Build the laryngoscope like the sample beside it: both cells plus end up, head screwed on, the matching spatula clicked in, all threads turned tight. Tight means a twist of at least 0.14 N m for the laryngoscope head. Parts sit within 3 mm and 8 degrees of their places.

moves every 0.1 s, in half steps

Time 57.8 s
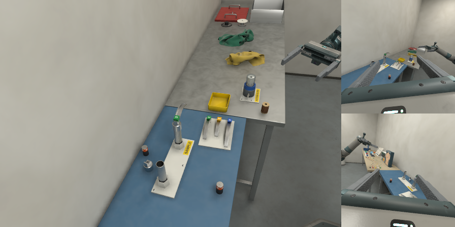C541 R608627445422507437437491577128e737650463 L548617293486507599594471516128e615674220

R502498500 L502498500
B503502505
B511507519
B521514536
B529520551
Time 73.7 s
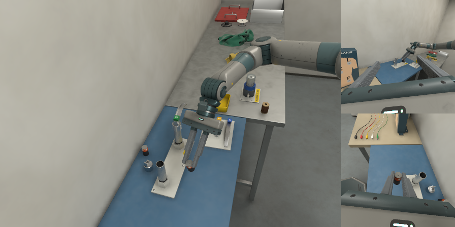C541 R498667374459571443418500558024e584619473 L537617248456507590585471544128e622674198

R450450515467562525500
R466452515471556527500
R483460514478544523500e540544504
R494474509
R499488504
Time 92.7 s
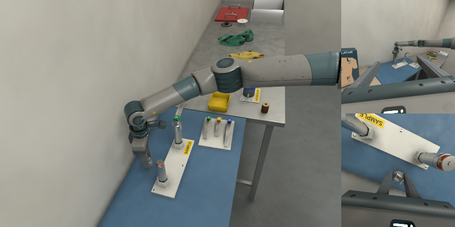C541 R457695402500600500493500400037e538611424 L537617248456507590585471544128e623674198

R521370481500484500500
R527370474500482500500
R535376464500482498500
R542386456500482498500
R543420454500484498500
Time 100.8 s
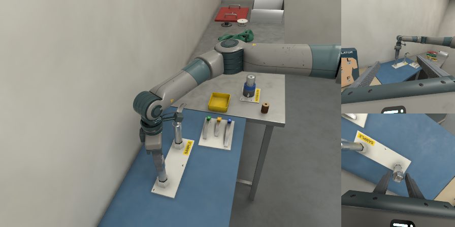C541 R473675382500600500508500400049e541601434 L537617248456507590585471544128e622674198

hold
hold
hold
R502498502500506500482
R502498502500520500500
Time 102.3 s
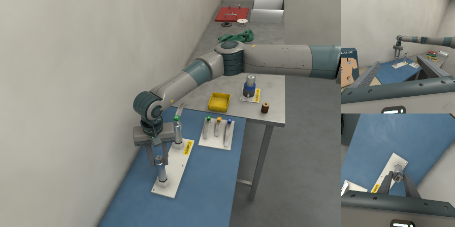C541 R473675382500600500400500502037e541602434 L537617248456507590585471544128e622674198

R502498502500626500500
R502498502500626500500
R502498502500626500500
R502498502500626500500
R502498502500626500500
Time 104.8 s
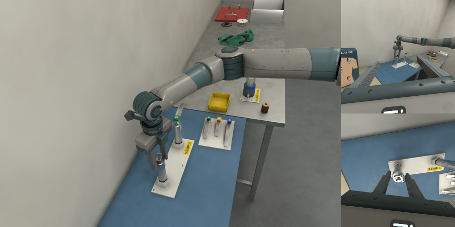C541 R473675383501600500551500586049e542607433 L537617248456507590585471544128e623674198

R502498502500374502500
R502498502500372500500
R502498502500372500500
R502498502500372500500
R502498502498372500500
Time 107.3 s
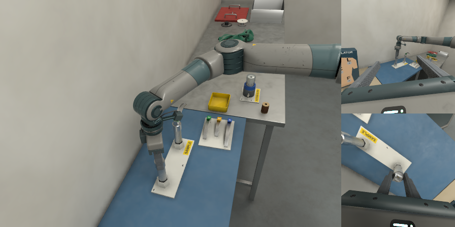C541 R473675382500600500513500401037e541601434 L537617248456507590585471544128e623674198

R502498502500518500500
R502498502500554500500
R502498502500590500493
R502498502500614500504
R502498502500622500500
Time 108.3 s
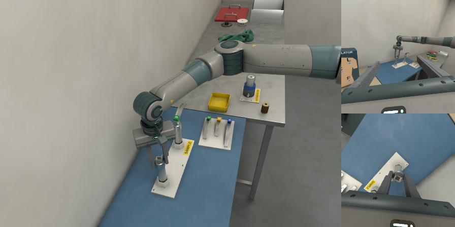C541 R473675382500600500402500482037e541602433 L537617248456507590585471544128e622674198

R502498502500626500500
R502498502500624500500
R502498502500624500500
R502498502500626500500
R502498502500626500500
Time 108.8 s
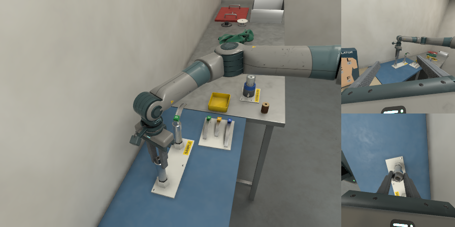C541 R473675382500600500429500571037e541603433 L537617248456507590585471544128e622674198

R502498502500626500500
R502498502500624500500
R502498502500626500500
R502498502500626500500
R502498502500626500500
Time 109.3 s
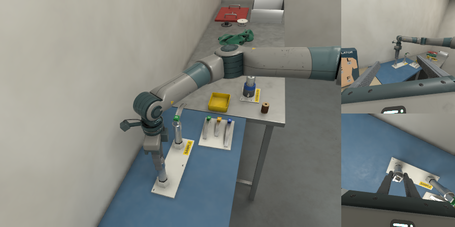C541 R473675382500600500509500600037e541605433 L537617248456507590585471544128e622674198

R502498502500624500500
R502498502500624500500
R502498502500626500500
R502498502500626500500
R502498502500626500500
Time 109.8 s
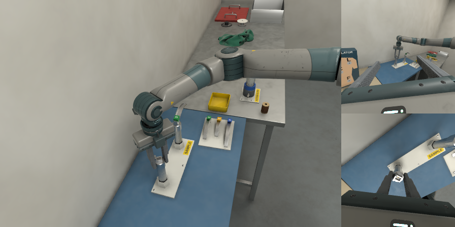C541 R473675382500600500591500541037e542607433 L537617248456507590585471544128e622674198

R502498502500626500500
R502498502498618500500
R502498502498582500500
hold
R502498502500512500500
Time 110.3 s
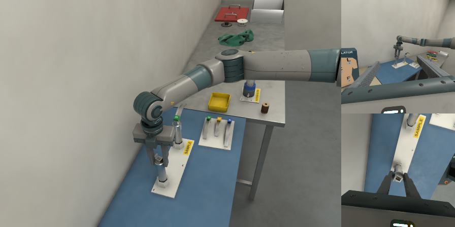C541 R473675382500600500598500478037e542609433 L537617248456507590585471544128e622674198

hold
hold
R502498502500456500512
R502498502500412500500
R502498502500382500500
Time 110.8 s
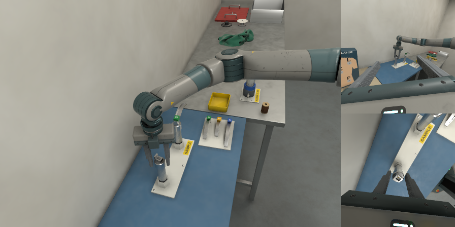C541 R473675382500600500600500500049e542609433 L537617248456507590585471544128e622674198

R502498502500374500500
R502498502500372500500
R502498502500372500500
R502498502498372500500
R502498502498372500500
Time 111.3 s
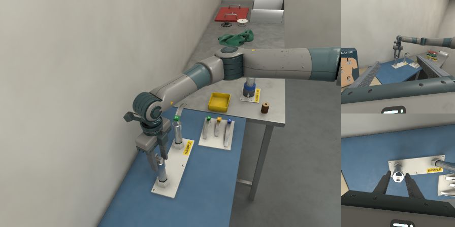C541 R473675382501600500547500588049e541606433 L537617248456507590585471544128e622674198

R502498502498372500500
R502498502500372502500
R502498502500372502500
R503498503500372500500
R503498503500372500500
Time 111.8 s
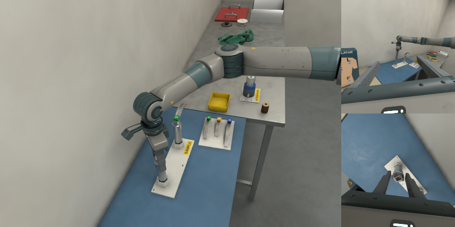C541 R473675383500600501453500588049e541605433 L537617248456507590585471544128e622674198

R502498502500372500500
R502498502498372500500
R502498502500372500500
R502498502500372500500
R502498502500372500500
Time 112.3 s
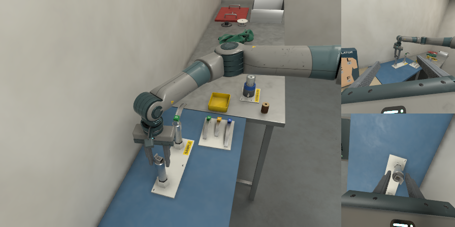C541 R473675382500600501400500509049e541603433 L537617248456507590585471544128e622674198

R502498502500372500500
R502498502500372500500
R502498502500372500500
R502498502500372500500
R502498502500372500500
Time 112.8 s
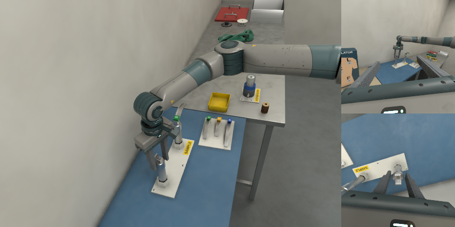C541 R473675382500600500437500422049e541602434 L537617248456507590585471544128e622674198

R502498502500380500500
R502498502500416500500
hold
hold
R502498502500498500500
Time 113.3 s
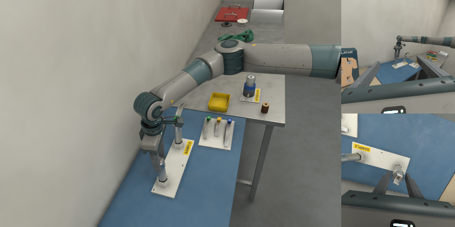C541 R473675382500600500480500402049e541601434 L537617248456507590585471544128e622674198

hold
hold
R502498502498506500480
R502498502498520500500
R502498502500556500500
R502500502500594500500
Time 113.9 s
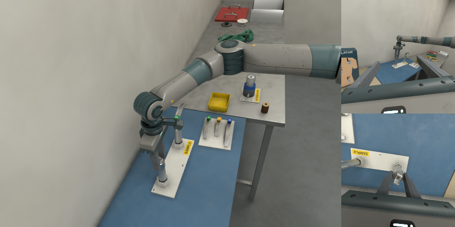C541 R473675382500600500460500408037e541601434 L537617248456507590585471544128e622674198

R502500502500620500491
R502500502500630500500
R502500502500630500500e499500496
R502500502500630500500
R502500502500632500500
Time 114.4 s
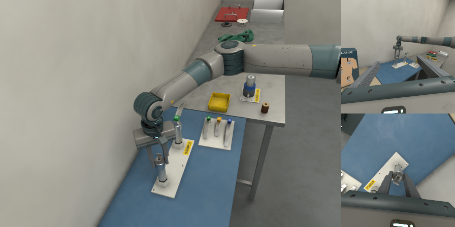C541 R473675382500600500402500482037e541602433 L537617248456507590585471544128e623674198

R502500502500632500500
R502500502500632500500
R502500502500632500500
R502500502500632500500
R502500502498630500500
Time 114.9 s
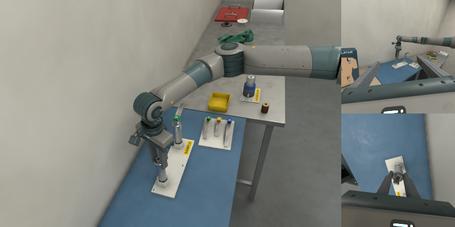C541 R473675382500600501433500574037e541603433 L537617248456507590585471544128e623674198

R502500502498630500500
R502500502500632500500
R502500502500632500500
R502500502500632500500
R502500502500632500500
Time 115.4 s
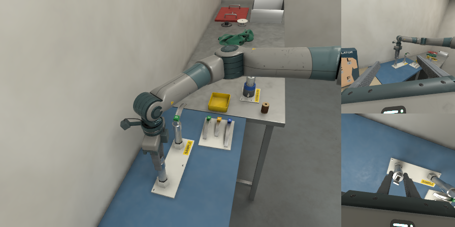C541 R473675382500600500517499598037e541605433 L537617248456507590585471544128e623674198

R502500502500632500500
R502500502500632500500
R502500502500628500500
R502500502500610500500
R502500502500590500500
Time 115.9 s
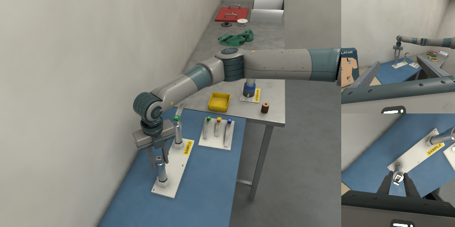C541 R473675382500600500594500534037e542608433 L537617248456507590585471544128e623674198

R502500502500578500500
R502500502500574500500
R502500502500572500500
R502500502500568500500
R502500502500548500500
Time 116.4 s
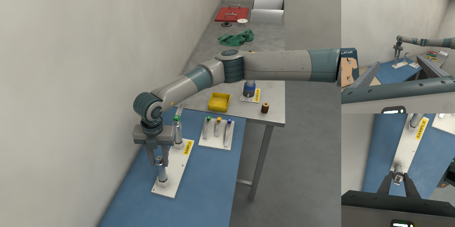C541 R473676382500600500598500481037e542609433 L537617248456507590585471544128e623674198

hold
hold
R502498502500500500500
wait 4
R502498502500500500515
hold
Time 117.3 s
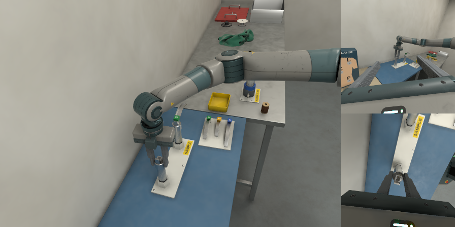C541 R473676382500600500597500477048e542610432 L537617248456507590585471544128e623674198

hold
hold
hold
R502474502
R502442502
R523426513500480500500
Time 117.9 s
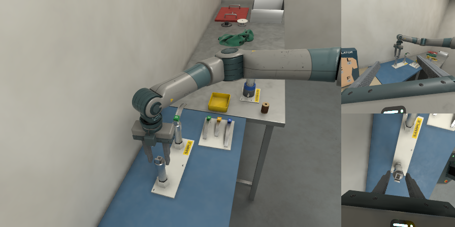C541 R473670382500600500597500477052e542608433 L537617248456507590585471544128e623674198

R554434532500452500500
R578462557500424500500
R586488580500406500500
R588510598500396500500
R588522604500394498500
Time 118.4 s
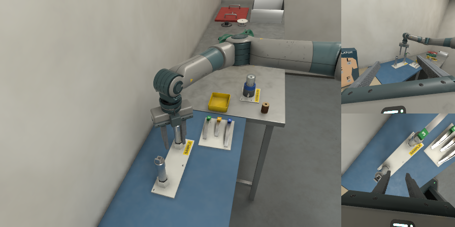C541 R490665397499600501592501539052e552604450 L537617248456507590585471544128e623674198

R582528605500394498500
R580530606500394498500
R576532607500392498500
R572532609500392500500
R570536610500394500500
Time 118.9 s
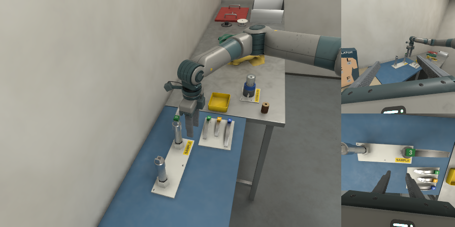C541 R507672420500600500534500594052e573605469 L537617248456507590585471544128e623674198

R568536610500394500500
R566540611500394500500e594492556
R564540611500392500500e592490550
R560544610500392500500e584490541
R558548610502394500500
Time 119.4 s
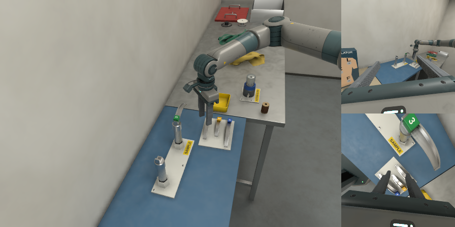C541 R522682444500600500454500589052e595604482 L537617248456507590585471544128e622674198

R550552610502394500500
R544556609500394500500
R526560595500404500500
R508558574500418500500
R497542546502444502500
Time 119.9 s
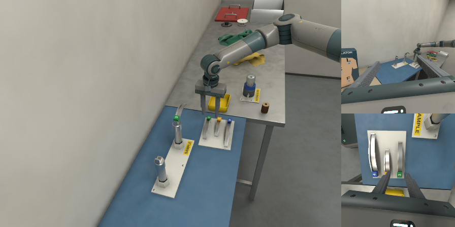C541 R529695465500600499407501536052e608604486 L537617248456507590585471544128e622674198

R496522521502470500500
hold
hold
hold
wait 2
R500498498
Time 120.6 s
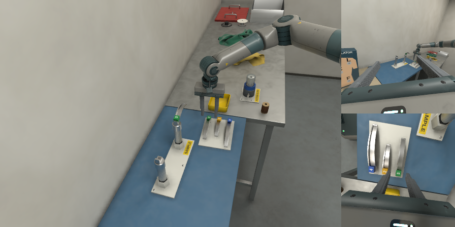C541 R528696467501600500404501529052e607605486 L537617248456507590585471544128e622674198

hold
hold
R502496498
hold
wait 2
R502514502500500502490
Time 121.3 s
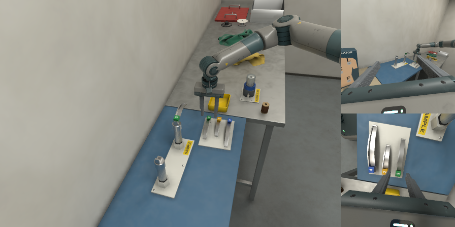C541 R528696467501600500404501529052e607605486 L537617248456507590585471544128e622674198

R502528502500498502500
R502534502
R502528500
R502522500
R500516500
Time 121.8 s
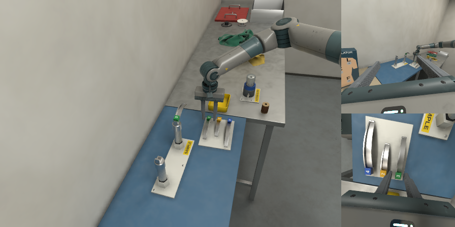C541 R528703467500600500404500528042e606607485 L537617248456507590585471544128e622674198

hold
hold
hold
hold
R502498498500500500460
R502498498500500500460
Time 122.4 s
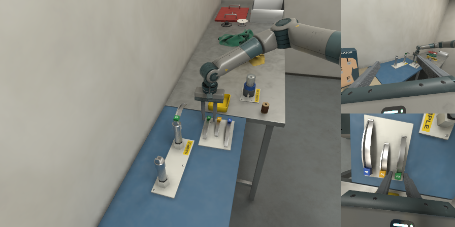C541 R528704467500600500404500528025e606608485 L537617248456507590585471544128e622674198

R502498500500500500476
hold
R504484499
R505460497
R509430492
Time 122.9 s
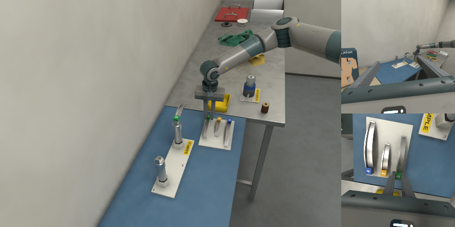C541 R528700467500600500404500528019e607607485 L537617248456508590585471544128e622674198

R513406483e519464510
R514392470e514460509
R513390456
R508396443498508498500
R502404432498522498500
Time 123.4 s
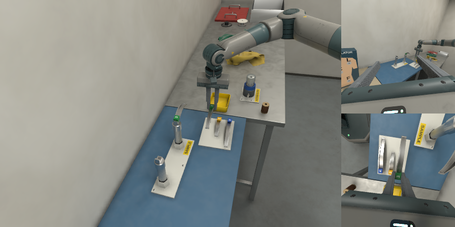C541 R530680460500600500404499529019e610599487 L537617248456507590585471544128e622674198

R494412422500542498500
R488422415500564500500
R485432409500578500500
R480440406498584500500
R478450405500586498500e427488473
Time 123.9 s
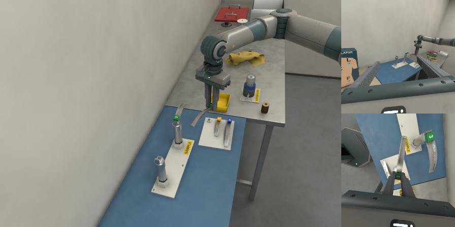C541 R526662439500600500433500574019e600597484 L537617248456507590585471544128e622674198

R473456403500588500500e422488468
R469462404500588500500
R467468405500588500500
R464472406498586500500
R464478406498586500500
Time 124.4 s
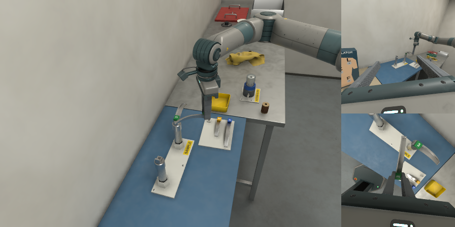C541 R518654418500600500493500600019e582596476 L537617248456507590585471544128e622674198

R460482408498586500500
R459484411500586500500
R457488413500586502500
R455490415500588502500
R452494420500588502500
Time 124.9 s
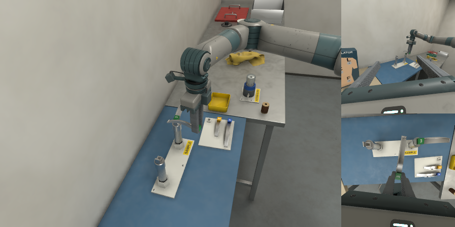C541 R508652399500600500556500583019e564596463 L537617248456507590585471544128e622674198

R451498423498588500500
R448502427498586500500
R446504430500586500500e442496430
R442506437500586502500e446500430
R439508441500586502500e451500431
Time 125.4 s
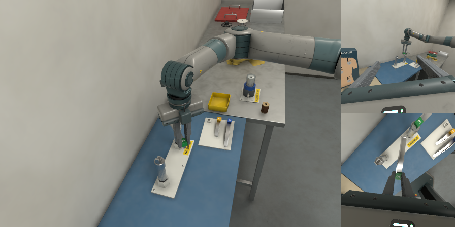C541 R494653383501600500595499530019e550596449 L537617248456507590585471544128e622674198

R436512450500586502500
R436514460500586502500
R439512474500580502500
R446512485500570502500
R462508494498550502500
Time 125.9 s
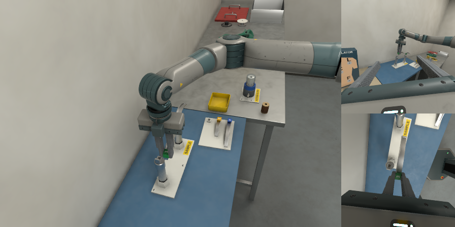C541 R480656376500600500595500470019e542597435 L537617247456507590585471544128e623674198

R480504500
hold
R501498504500502500500
hold
hold
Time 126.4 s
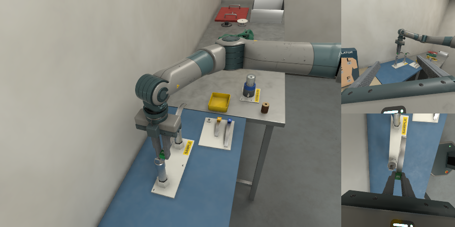C541 R479657376500600500593500463019e541598434 L537617248456507590585471544128e623674198

R493502514
R482508528
R475516538
R475524538
R483526526
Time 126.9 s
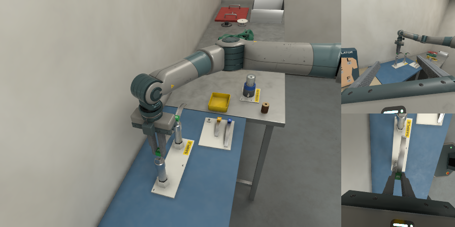C541 R475659381500600500593499463019e541599434 L537617248456507590585471544128e623674198

R491526516
R499526506
R502524502
R502522502
R502518502
